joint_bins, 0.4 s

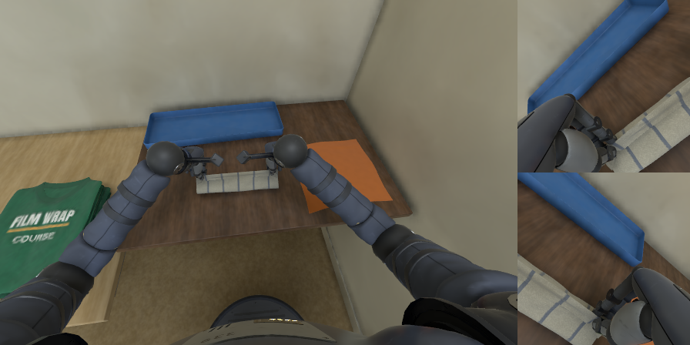R joints 31 19 -42 110 11 -92 43, 528 -79 72, 0 0 -100, 100 5 0, 0, tips 14 39 124, 22 49 125, 4 50 126, -13 47 122, -27 48 109. L joints 28 27 -36 113 18 -87 38, 527 141 72, -1 0 -100, -100 8 1, 0, tips 16 -38 124, 24 -49 125, 4 -48 125, -13 -47 122, -28 -49 109. Torso joints 762. Base. Head -5 53. Camera 124 -6 605, 60 -5 -80, -8 -100 0

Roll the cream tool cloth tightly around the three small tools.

134 122 129 90 128 157 120 0 128 128 128 128 128 128 128 128 128 128 128 128 128 128 128 136 118 125 90 125 153 119 1 128 128 128 128 128 128 128 128 128 128 128 128 128 128 128 128 128 128 128 128 128
